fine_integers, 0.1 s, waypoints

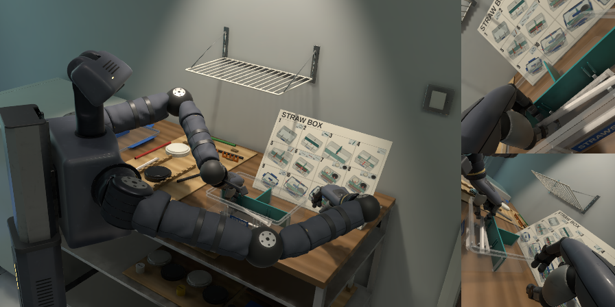R 657 -227 916, 9 49 -87, 14 86 50, 26, tips 15 26 124, 24 67 125, 6 67 125, -10 40 66, -22 39 59. L 500 23 848, 11 25 -96, -88 -42 -21, 1, tips 15 -35 124, 16 -58 126, 6 -45 64, -10 -43 57, -22 -41 52. Base. Camera -247 -1222 1705, 46 78 -43, 87 -48 6
65732,-22732,91582,2436,29791,7955,2608,1462,2617,12427,2356,6710,12541,645,6740,12521,-975,4036,6611,-2165,3935,5946,50037,2332,84791,-24386,15024,543,132,1500,-3495,12424,1575,-5752,12606,641,-4502,6403,-1010,-4268,5706,-2162,-4128,5234,0,0,0

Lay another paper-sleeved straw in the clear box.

65809,-22749,91508,2413,29905,7856,2642,1475,2596,12430,2411,6771,12567,647,6780,12519,-980,4055,6579,-2147,3936,5950,50077,2337,84913,-24460,14998,427,654,1487,-3087,12429,1469,-6213,12599,637,-4499,6388,-1020,-4294,5687,-2119,-4126,5233,-2,-2,5
